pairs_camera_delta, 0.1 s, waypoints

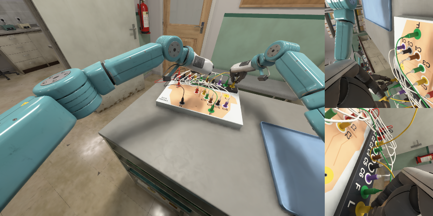R 405 -152 605, 30 46 83, -69 -50 53, 0, tips 13 37 125, 16 54 126, 6 44 67. L 175 -160 483, 33 -11 94, -92 -27 29, 0, tips 15 -36 124, 16 -58 125, 6 -45 63. Base. Head 0 43. Camera 390, 0 -73 -68

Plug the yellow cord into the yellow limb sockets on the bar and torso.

R: position x=+0 y=-3 z=-3 rotation rx=+0.0 ry=+0.4 rz=-0.2 thumb thumb_x=+2 thumb_y=-3 thumb_z=-1 index index_x=-1 index_y=+7 index_z=+0 middle middle_x=+0 middle_y=+0 middle_z=+6 | L: position x=+0 y=+0 z=+0 rotation rx=-0.2 ry=-0.5 rz=+0.2 grip=-1 thumb thumb_x=+0 thumb_y=-10 thumb_z=-3 index index_x=+1 index_y=+10 index_z=-3 middle middle_x=+0 middle_y=+0 middle_z=+1 | base forward=+0 left=+0 turn_left=+0.0 | head pan=+0.1 tilt=-0.1
